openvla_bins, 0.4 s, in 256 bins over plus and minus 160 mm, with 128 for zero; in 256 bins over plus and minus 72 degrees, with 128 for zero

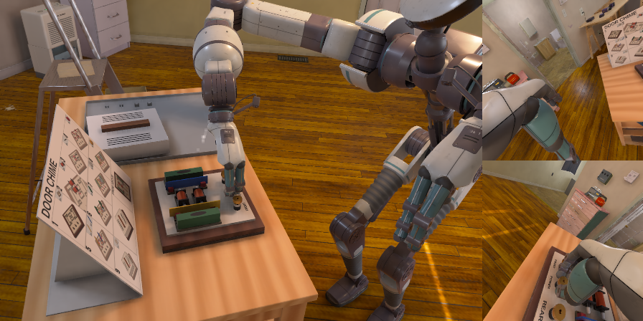R -26 65 1074, -5 81 58, 16 58 -80, 13, tips 22 40 153, 34 74 154, 9 74 154. L 304 88 663, -5 82 57, 72 -37 59, 119, tips 22 14 152, 30 -130 154, 6 -130 154. Base. Camera 732, 5 -82 -57

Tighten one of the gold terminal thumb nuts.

129 128 128 126 166 155 0 128 128 128 128 128 128 129 129 128 128 128 128 128 128 128 255 128 128 128 128 128 128 128 128 128 128 128 128
